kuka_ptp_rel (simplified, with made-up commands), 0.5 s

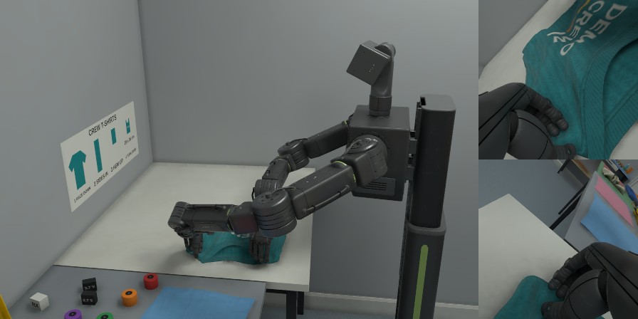R joints 65 -10 -91 82 67 -56 -4, 340 250 15, 1 -5 -100, -8 100 -5, 13, tips 12 25 105, 18 52 105, 3 51 106, -11 52 103, -23 54 92. L joints 69 53 -84 70 120 -60 -75, 554 282 13, 1 -3 -100, -22 98 -3, 17, tips 13 -23 104, 18 -52 105, 3 -53 105, -11 -55 102, -23 -55 92. Torso joints 655. Base. Camera 11 1431 775, 31 -89 -34, -95 -32 -3

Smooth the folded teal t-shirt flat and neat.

R: PTP_REL {A1 0.62, A2 -0.20, A3 -0.13, A4 -0.17, A5 0.55, A6 -1.47, A7 0.13}
R: GRIP(0.0)
R: SET_thumb({thumb_x -0.2, thumb_y 9.5, thumb_z -0.2})
R: SET_index({index_x 0.1, index_y -8.0, index_z -0.6})
R: SET_middle({middle_x -0.1, middle_y -8.3, middle_z -0.4})
R: SET_ring({ring_x 0.0, ring_y -9.1, ring_z -0.1})
R: SET_little({little_x -0.2, little_y -8.1, little_z 0.1})
L: PTP_REL {A1 -0.38, A2 -0.41, A3 0.45, A4 -0.32, A5 0.60, A6 0.04, A7 -0.35}
L: GRIP(0.0)
L: SET_thumb({thumb_x 0.4, thumb_y -5.0, thumb_z 0.2})
L: SET_index({index_x 0.1, index_y 8.3, index_z -0.9})
L: SET_middle({middle_x 0.0, middle_y 7.5, middle_z 0.0})
L: SET_ring({ring_x 0.3, ring_y 9.3, ring_z -0.2})
L: SET_little({little_x -0.2, little_y 7.8, little_z 0.0})
